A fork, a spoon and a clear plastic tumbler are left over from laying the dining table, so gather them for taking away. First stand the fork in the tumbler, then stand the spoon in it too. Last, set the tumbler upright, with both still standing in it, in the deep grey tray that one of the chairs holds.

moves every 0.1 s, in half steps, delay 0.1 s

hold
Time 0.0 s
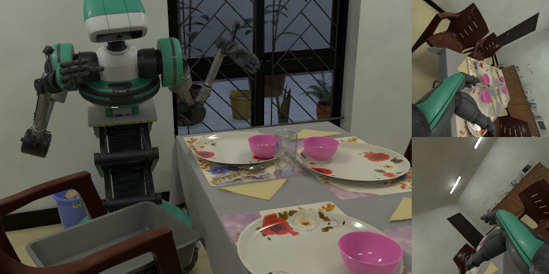C518 R418546560599487491487472405096t515488623i521606624m504606625r487607622l472604602e340626630 L536561676481503402410460516096t515512623i521394624m504394625r487393622l472396602e482625725

E509494
E529482
E547471
E550469
hold
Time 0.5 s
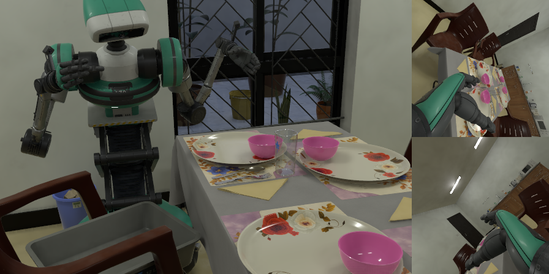C518 R418546560599487491487472405096t515488623i521606624m504606625r487607622l472604602e340626630 L536561676481503402410460516096t515512623i521394624m504394625r487393622l472396602e482625725

hold
hold
hold
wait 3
R499496502 L499496502
R500480504e507486504 L498484503e484480518
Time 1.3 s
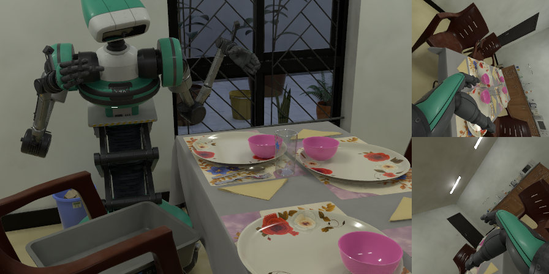C518 R418546560599487491487472405096t515488623i521606624m504606625r487607622l472604602e340626630 L536561676481503402410460516096t515512623i521394624m504394625r487393622l472396602e483625725

R498460506498500499500e511464512 L500466504498500499500e470456533
R498446506e509448515 L498454506e469440537
R499450502e509446515 L498452503e475438536
R499458497e506448516 L499456497e479442534
R502474494e500454522 L502468494e477448525
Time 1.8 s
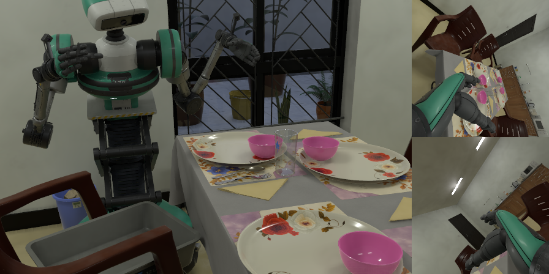C518 R418534562599486491487471405096t515488623i521606624m504606625r487607622l472604602e343614633 L536550677481502402409461516096t515512623i521394624m504394625r487393622l472396602e476610735

R502492494502500501500e500470522 L500484496502500501500e475462520
R500502496 L501496498e484482514
L501502498
hold
hold
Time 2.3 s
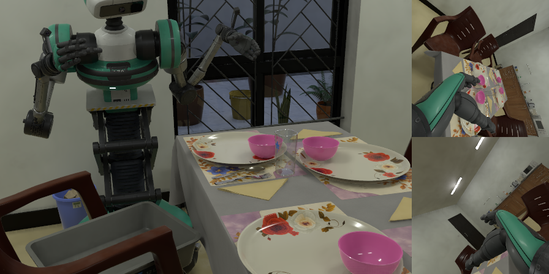C518 R418533560599487491487472405096t515488623i521606624m504606625r487607622l472604602e343610636 L536547676481503402410460516096t515512623i521394624m504394625r487393622l472396602e473605737

hold
Lm500502500
Li498500500m500519499r500511501l500502501
L500498500i496500500m500544485r500542494l502524507
Li495500500m502555462r502563467l506554496
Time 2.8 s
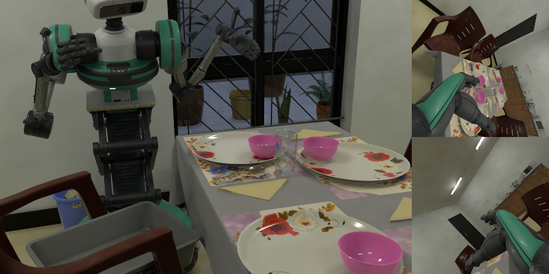C518 R418533560599487491487472405096t515488623i521606624m504606625r487607622l472604602e343610636 L536547676481503402410460516096t515512623i520394624m504406625r487401622l472398603e473605737

Lm502541456r503551448l507561468
Li498500500m502517469r502523457l505538455
Ll501511465
Lm500501494l500500486
Lm500500496r500500498l500499494
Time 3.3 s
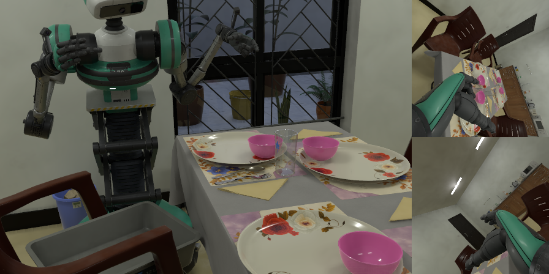C518 R418533560599487491487472405096t515488623i521606624m504606625r487607622l472604602e343610636 L536547676481503402410460516072t515512623i515395624m506456578r490461571l478462564e473605737

Lr500500498
L504500498r500500498
L510502495500502496500r500500498
L520506491500504493500e516508486
L527508487499504490500r500500498e524512477
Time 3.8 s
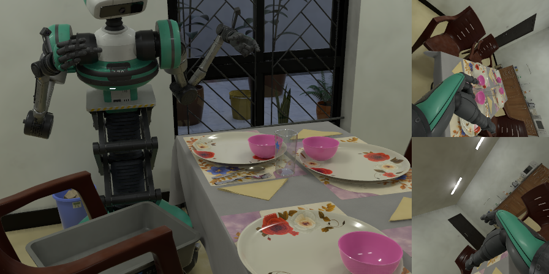C518 R418533561599487491487472405096t515488623i521606624m504606625r487607622l472604602e343610636 L538547675480503402409462517072t515512623i515395624m506456575r490461568l478461560e475606736

L533510481499504487500r500499499e528514475
L540512474500504486500r500499499e533514471
L546514465502506482500e539512465
L551516454504508479500e545512460
L554520444505508477500e549510453
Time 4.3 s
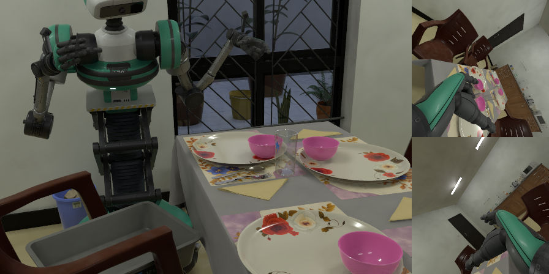C518 R418532560599487491487471405096t515488623i521606624m504606625r487607622l472604602e343610636 L548551668475506403406475522072t515512623i515394624m506456575r490460566l478461560e485609727

L556522431507508474500e550508447
L553524417510510473500e550504444
R500500500 L541526403512512474500e548502440
L522528391513516480500e542500437
L501530380510522488500e535500434
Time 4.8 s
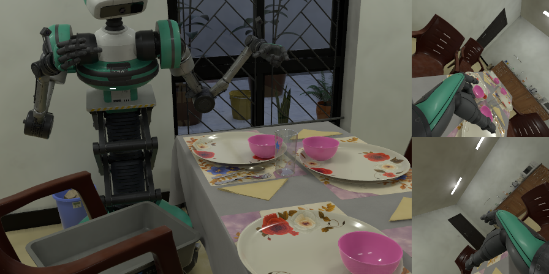C518 R418533561599487491487471405096t515488623i521606624m504606625r487607622l472604602e343610636 L561559646467521408406495533072t515512623i515394624m506456575r490460566l478461560e498610711

L477530372509526494500e526500433
L457528366509528496500e522498431
L442524364512530496500e521494430
L431520363514532492500e520490427
L418514365515534488500e518486426
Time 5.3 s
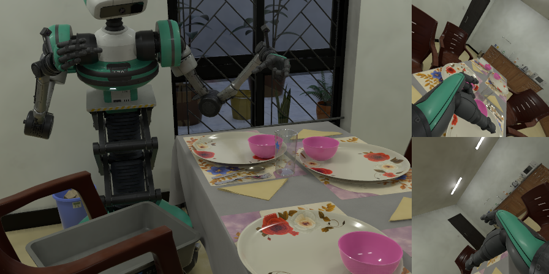C518 R418533560599487491487472405096t515488623i521606624m504606625r487607622l472604602e343610636 L550567610445532423418496557072t515512623i515394624m506456575r490460566l478461560e505609693

L409512371514534485500e517482428
L402510378515532481500e516478430
L397512387518532476500e514474430
L396512398518532471500e514468433
L397512408518530469500e512466436
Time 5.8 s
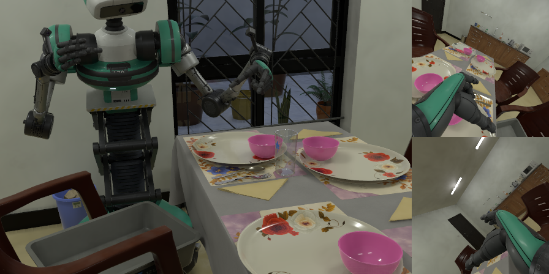C518 R418533560599487491487472405096t515488623i521606624m504606625r487607622l472604602e343610636 L524572578432554450440498580072t515512623i515394624m506456575r490460566l478461560e510602673

L401516421518526464500
L409520430517524461500
L417524440519522460500e510458447
L427526451517520459500e511456453
L440526460516518456500e510456459
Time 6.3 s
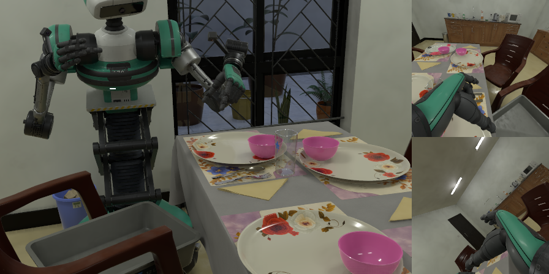C518 R418533560599487491487472405096t515488623i521606624m504606625r487607622l472604602e343610636 L500578559447582477461500592072t515512623i515394624m506456575r490460566l478461560e513591658

L455528467515516455500e508456462
L471528472515512455500e507456467
L483528478515510455500e508456469
L495524482514508456500e507458474
L506522487511506457500e507460478
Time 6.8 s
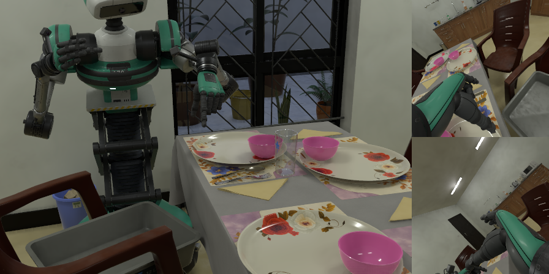C518 R418533560599487491487472405096t515488623i521606624m504606625r487607622l472604602e343610636 L493587552485599496473500596072t515512623i515394624m506456575r490460566l478461560e514579649

L515518488511504457500e505462482
L521514492511502460500e504462483
L526510493509500463500e506466487
L529508495507500467500e506470490
L530504498508500469500e505474492
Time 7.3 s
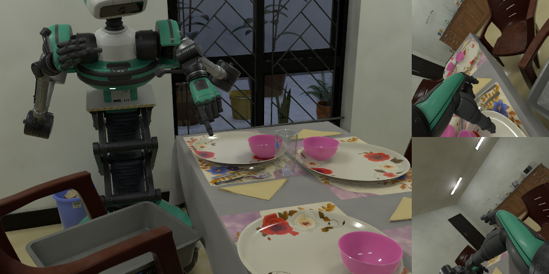C518 R418533560599487491487472405096t515488623i521606624m504606625r487607622l472604602e343610636 L500591550523597506476500597072t515512623i515394624m506456575r490460566l478461560e516569645

L532500499507500474500e504474493
L529498499505498477500e503478495
L526496500504498479500e502482497
L521498501504500483500e501486498
L516498501503500488500e501488498
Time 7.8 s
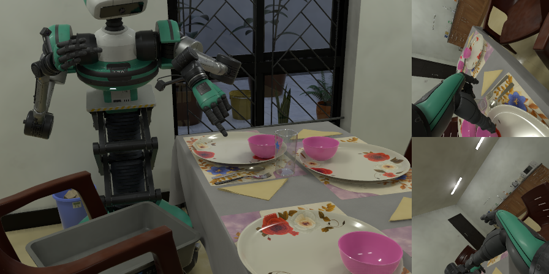C518 R418533560599487491487472405096t515488623i521606624m504606625r487607622l472604602e343610636 L509591550544589512475500597072t515512623i515394624m506456575r490460566l478461560e517564644

L512498500
L504500500500498496500
hold
L500498500500500500500
hold
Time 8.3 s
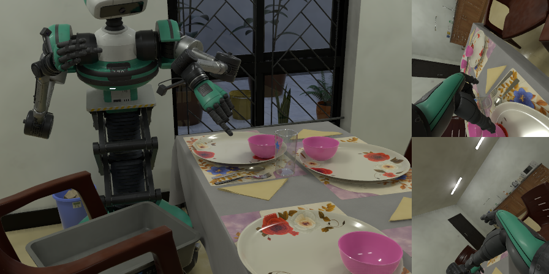C518 R418533560599487491487472405096t515488623i521606624m504606625r487607622l472604602e343610636 L511591550549586513474500597072t515512623i515394624m506456575r490460566l478461560e517563643

hold
L498510492t500496501i500504501
L498524480t500490501i500509501
L499538468t500489501i500512501
L500544460t500489500i500513496
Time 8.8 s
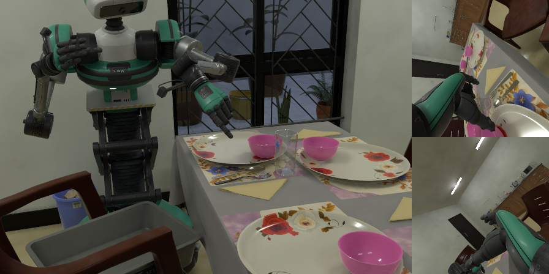C518 R418533560599487491487472405096t515488623i521606624m504606625r487607622l472604602e343610636 L511594547548587513474500597061t515505624i515402625m506456575r490460566l478461560e514564641

L499550457t500490495i500513489
L499552457t500488488i501514483
L499550464t501488483i501511487
L498548470t501490487i501510494
L499544476t501489493i501510499
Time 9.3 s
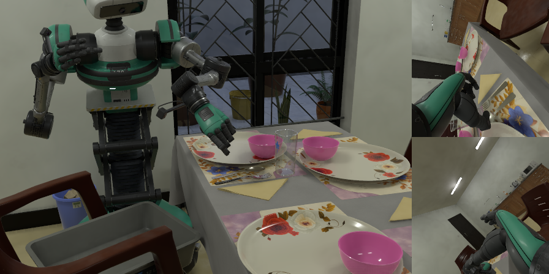C518 R418533560599487491487472405096t515488623i521606624m504606625r487607622l472604602e343610636 L511608536548587514474499597031t516486611i516424608m506456575r490460566l478461560e504567634

L500540481t500490498i500505500
L500532488t500496499i500505499
L500522493
L499510497t500501500
Lt500498500i500501500
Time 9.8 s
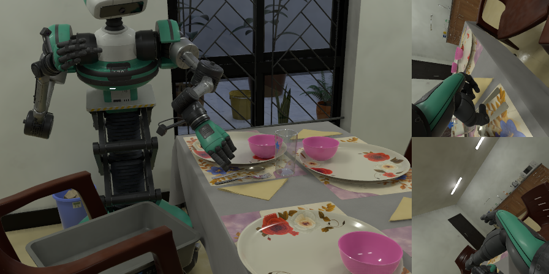C518 R418533560599487491487472405096t515488623i521606624m504606625r487607622l472604602e343610636 L511617532548587513474500597018t517477606i517433607m506456575r490460566l478461560e499569632

L500500500t500496500
hold
Lt501498499i501504499m500500499r500500499l501500499
Lt501498500i500501500m500500499r501500500
L502502501t500498499i500502499r500500499
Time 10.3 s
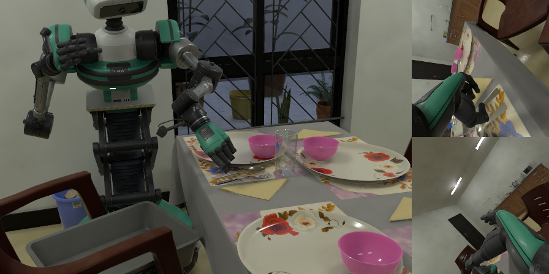C518 R418533560599487491487472405096t515488623i521606624m504606625r487607622l472604602e343610636 L511617532548587513474500597013t517473606i518435607m506456574r490460566l479461560e499569633

L503508502t500499500i500498500m500500501r500500501
L503510502r499500500
L504510500t500501501i500499501
L504510500
L503510502
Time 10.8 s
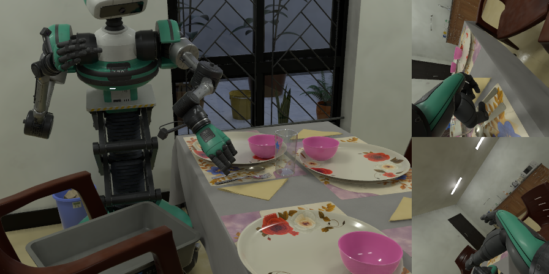C518 R418533560599487491487472405096t515488623i521606624m504606625r487607622l472604602e343610636 L512619532548587513474500597012t517472606i518433608m506456575r490460566l479461559e499570633

L503510502
L504510500
L504508500500498500500
L502508501
L499510502
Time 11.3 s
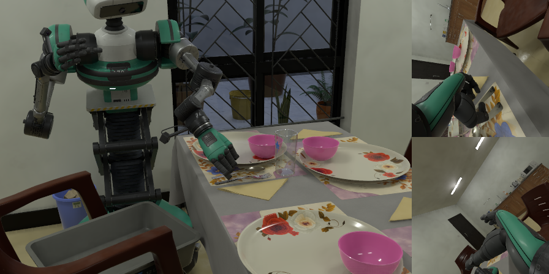C518 R418533560599487491487472405096t515488623i521606624m504606625r487607622l472604602e343610636 L513622532548587513474500596013t517473607i518434608m506456575r490460566l479461559e499571633

L500510500
L500508500
L500508500
L500510500
L499510502
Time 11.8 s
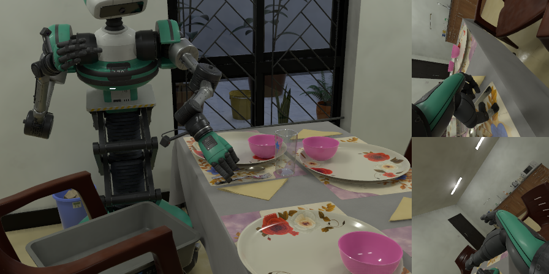C518 R418533560599487491487472405096t515488623i521606624m504606625r487607622l472604602e343610636 L513625532548587513473500596013t517473607i518434608m506456575r490460566l479461559e498572633

L499510502
L502510501e503496499
L500510500
L500498500
hold
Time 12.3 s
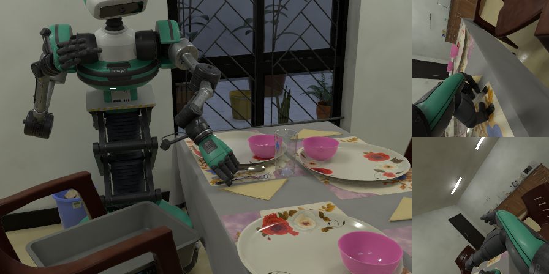C518 R418533561599487491487471405096t515488623i521606624m504606625r487607622l472604602e343610636 L513627532548586513474500596012t517473606i518434608m506456575r490460566l479461559e498572633

hold
hold
hold
hold
Lt500496500i500504500
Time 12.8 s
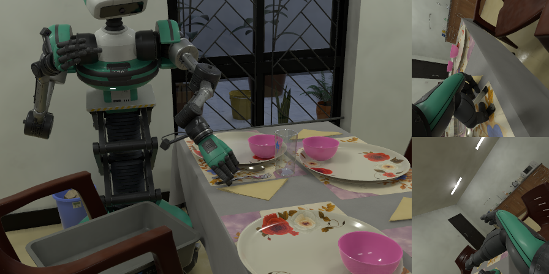C518 R418533560599487491487471405096t515488623i521606624m504606625r487607622l472604602e343610636 L513627532548587513474500596013t517473607i518434608m506456575r490460566l479461559e498572633

L500500500t500495500i500505500
Li500505500
Li501506500
L501502503t500498500i500501499
hold
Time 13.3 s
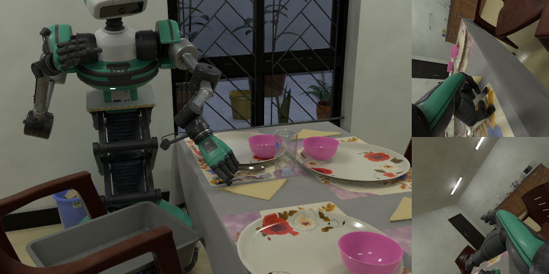C518 R418533560599487491487472405096t515488623i521606624m504606625r487607622l472604602e343610636 L513627532548587513474500596006t517467607i518436609m506456575r490460566l479461559e498572632

Lt500498500
Lt500498500
hold
Lt500498500i500501500
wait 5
Lt501501498i501504498m500500499
Lt501498497i501507497m500500497r500500497l500500498
Lt501495496i501509496
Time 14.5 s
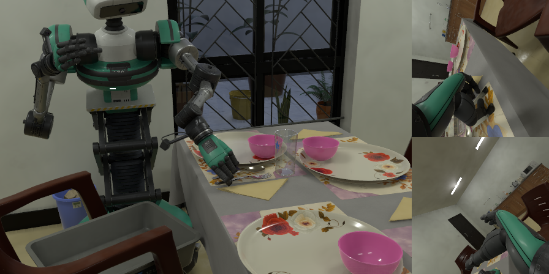C518 R418533560599487491487472405096t515488623i521606624m504606625r487607622l472604602e343610636 L513627532548587513474500596003t517464606i518435608m506456574r490460566l479461559e498572633

Lt501495498m500500497r500500497l501500497
Li501506498m500500497r500500497
Lm500500497l501499498
Lt500495498m500500497r500500497l500500498
Li501506497m500500497l500500498
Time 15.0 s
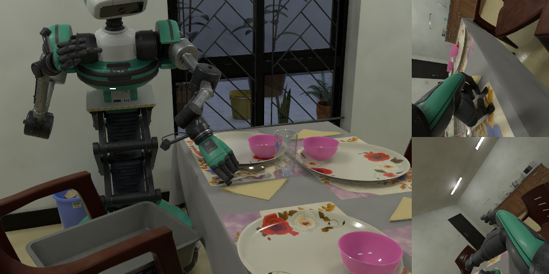C518 R418533560599487491487471405096t515488623i521606624m504606625r487607622l472604602e343610636 L513627532548587513473500596001t518463605i518439607m506456569r490460561l479460555e498572633

Lm500500497r500499497l500500498
Li501507497m500500497r500499497l500499498
hold
Lt501494497m500499498r500499498l500499498
L500498500499500502500
L502494501497500508500
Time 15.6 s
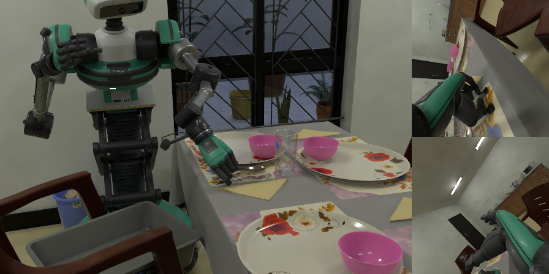C518 R418533560599487491487472405096t515488623i521606624m504606625r487607622l472604602e343610636 L513627532548587513473500596001t518463605i518439607m506456564r490459557l478459552e498572633

L502486501496500514500m500499499r500498499l500499499
L502476501494500520500
L503468502492498528500
L503464502490496531500
L503462502488496533500
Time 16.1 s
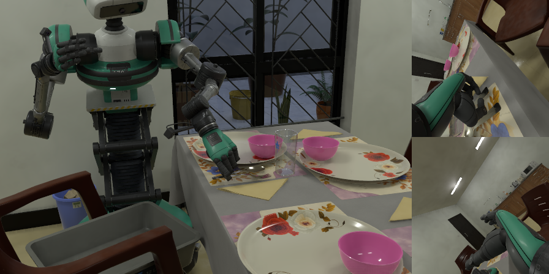C518 R418533560599487491487472405096t515488623i521606624m504606625r487607622l472604602e343610636 L513622532531595508472500596001t518463606i518439607m506455563r490457556l478458550e505571637

L503462502488498533500
L504460500488496533500
L504460500488496533500
L503462502487496535500
L503464502488496533500
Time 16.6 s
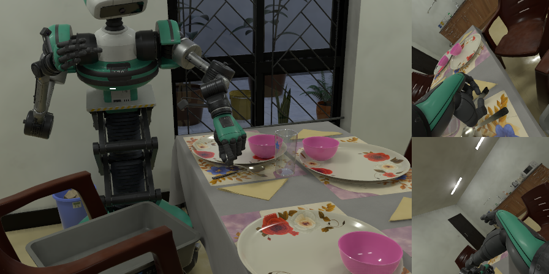C518 R418533560599487491487472405096t515488623i521606624m504606625r487607622l472604602e343610636 L512612532500600498469502595001t518463606i518439607m506455563r490457556l478458550e512571642

L503464502488496533500
L503464502488496533500
L503466502488496533500
L503466502487498535500
L505466503487498535500
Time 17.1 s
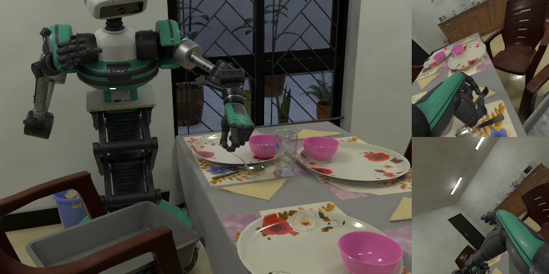C518 R418533560599487491487472405096t515488623i521606624m504606625r487607622l472604602e343610636 L512602532470594487464502593001t518463606i518439607m506455563r490457556l478458550e515572646

L507468504488496533500
L508464505490494531500
L513454509491488525500
L517446514494480517500
L526436519495472508500
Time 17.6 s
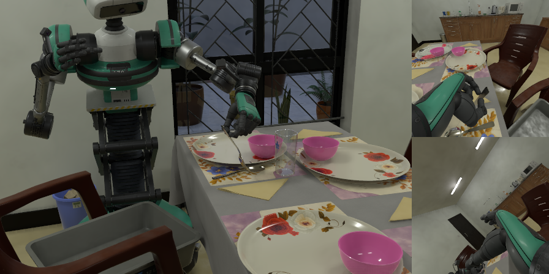C518 R418533560599487491487472405096t515488623i521606624m504606625r487607622l472604602e343610636 L514591533447581474457500590001t518463606i518439607m506455563r490457556l478458550e519573650

L533428523497468505500
L538426526498466503500
L540430526499464502500
L544436528499464502500
L547444530497466501500
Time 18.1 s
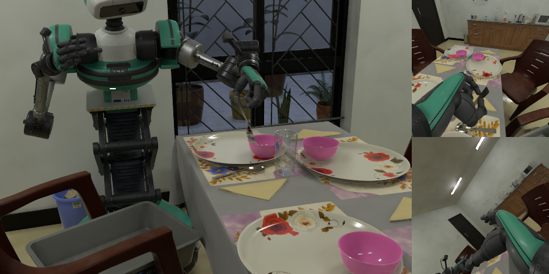C518 R418533560599487491487471405096t515488623i521606624m504606625r487607622l472604602e343610636 L524572539455578456431501572001t518463606i518439607m506455563r490457556l478458550e525569657

L551452532497466501500
L554460534499466502500
L561470539499466502500
L565480539499464502500
L569488541499464502500e517488530
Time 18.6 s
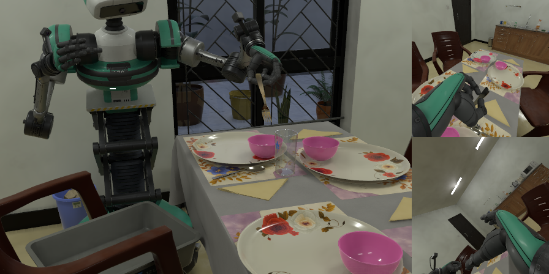C518 R418533560599487491487472405096t515488623i521606624m504606625r487607622l472604602e343610636 L540561548471576442411501545001t518463606i518439607m506455563r490457556l478458550e530566663

L567492540499466502500
L554494534499474502500
L537498524499482502500
L519498512500490500500
hold
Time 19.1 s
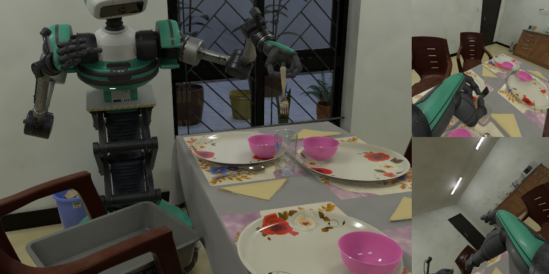C518 R418533560599487491487472405096t515488623i521606624m504606625r487607622l472604602e343610636 L555559556485575435402500522001t518463606i518439607m506455563r490457556l478458550e532564668

hold
L498498499498500499500
L500500493492500502500
L502502485485500505500
L504504474479500508500
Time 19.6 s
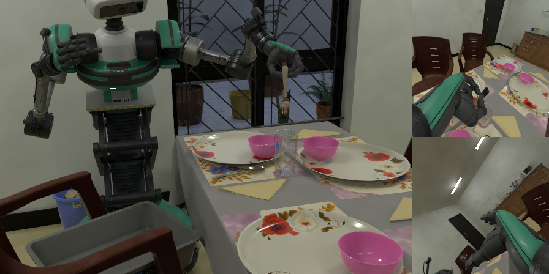C518 R418533560599487491487472405096t515488623i521606624m504606625r487607622l472604602e343610636 L555559555485572433402500521001t518463606i518439607m506455563r490457556l478458550e532566669

L504502467471500508500
L502504463466500509500
L503508466467500510500
L502518478477500507500
L500528488489500502500
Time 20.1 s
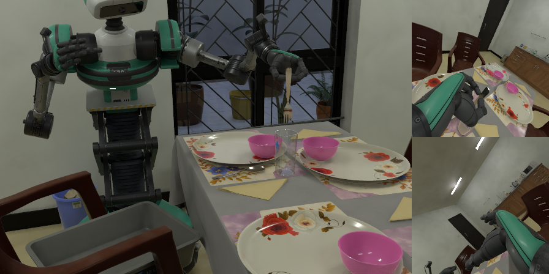C518 R418533560599487491487472405096t515488623i521606624m504606625r487607622l472604602e343610636 L556560546480551416402498522001t518463606i518439607m506455563r490457556l478458550e530572669

L500534496
L500538500e500508512
L500548500e500510514
L500558500
L500566500499500502500
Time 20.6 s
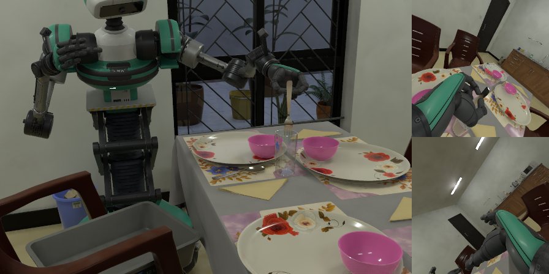C518 R418533561599487491487471405096t515488623i521606624m504606625r487607622l472604602e343610636 L556572545480548415402498522001t518463606i518439607m506455563r490457556l478458550e529576672

L500566500
L499564502
L499556502
L500542500
L500530500
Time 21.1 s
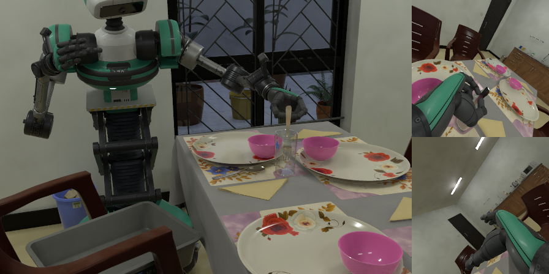C518 R418533560599487491487472405096t515488623i521606624m504606625r487607622l472604602e343610636 L556589545479548415402497522001t518463606i518439607m506455563r490457556l478458550e527582674

L500520500
L500514500
hold
hold
hold
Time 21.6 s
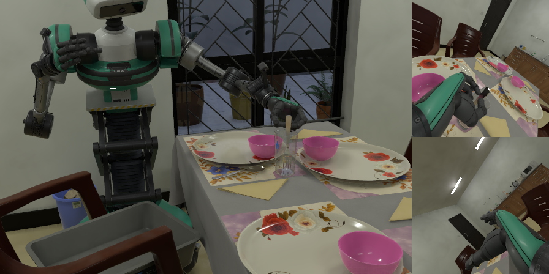C518 R418533560599487491487472405096t515488623i521606624m504606625r487607622l472604602e343610636 L556593544480548415402497522001t518463606i518439607m506455563r490457556l478458550e526583674

hold
hold
hold
L499498502
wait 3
Lt500496498i501503499
Lt501500500i500501500
Lt500501500i500499500
Lt500502500i500498500
